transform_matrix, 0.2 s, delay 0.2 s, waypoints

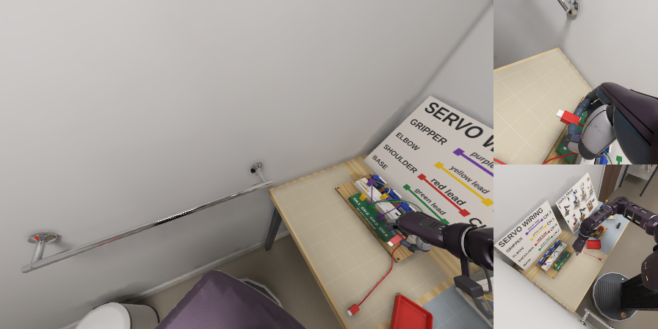R 461 -129 966, 8 -7 -99, 34 94 -4, 3, tips 15 27 90, 15 50 92, 6 37 55, -8 35 50, -18 34 45. Base. Camera 107 49 1431, 46 43 -78, 67 -74 0
matrix: -0.938 0.337 0.079 0.461 0.332 0.941 -0.068 -0.129 -0.098 -0.037 -0.995 0.966; gripper: 0.003; thumb: 0.015 0.027 0.090; index: 0.015 0.050 0.092; middle: 0.006 0.037 0.055; ring: -0.008 0.035 0.050; little: -0.018 0.034 0.045
base: 0.000 0.000 0.000

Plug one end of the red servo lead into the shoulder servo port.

matrix: -0.888 0.303 0.346 0.544 0.277 0.953 -0.125 -0.135 -0.368 -0.015 -0.930 1.001; gripper: 0.000; thumb: 0.015 0.033 0.088; index: 0.016 0.044 0.089; middle: 0.006 0.038 0.053; ring: -0.008 0.036 0.048
base: 0.000 0.000 0.001
